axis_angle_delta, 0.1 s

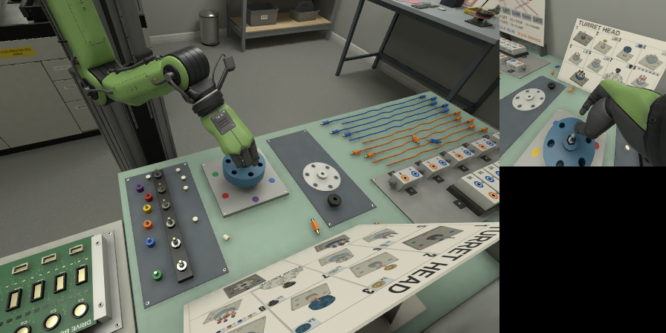R 527 -169 970, 18 30 -94, 87 -50 1, 10, tips 15 29 124, 16 64 126, 6 44 74, -10 40 65. Base. Camera 701 -514 1365, -30 60 -74, 87 49 5

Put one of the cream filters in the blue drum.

position: -1.7 -4.3 0.1; rotation: -0.86 0.49 0.15 8.6; gripper: 1.3; thumb: 0.0 -0.2 0.0; index: 0.0 0.2 0.0; middle: 0.0 0.0 0.0; ring: 0.0 0.0 0.0
base: 0.0 0.0 0.0
